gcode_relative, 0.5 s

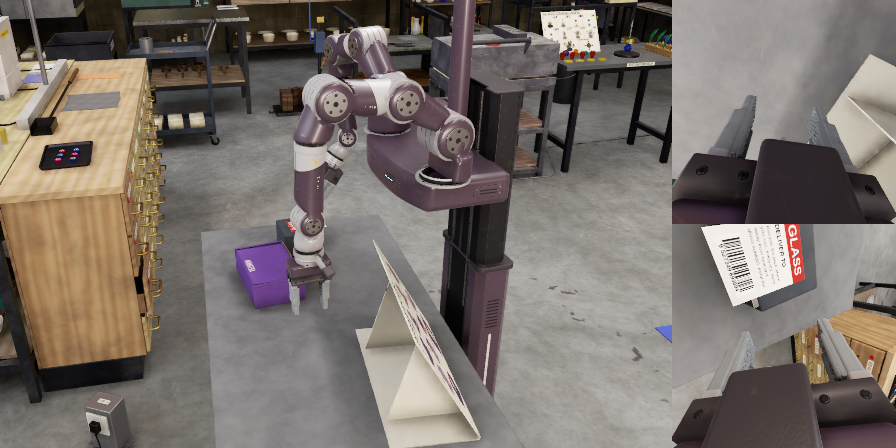R 241 -418 139, 58 3 -81, 81 2 58, 72. L 403 216 149, 1 1 -100, -100 -6 -1, 60. Base. Camera 707 1503 1026, -25 -86 -45, -96 28 -1

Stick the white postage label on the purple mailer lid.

T1 G91 G1 X-1.4 Y3.9 Z1.9 A-0.4 B-0.1 C0.0 S71.5
T2 G91 G1 X-1.7 Y3.8 Z-0.3 A-0.4 B-0.1 C0.0 S60.0
M100 (base) -24.3 74.8 0.0
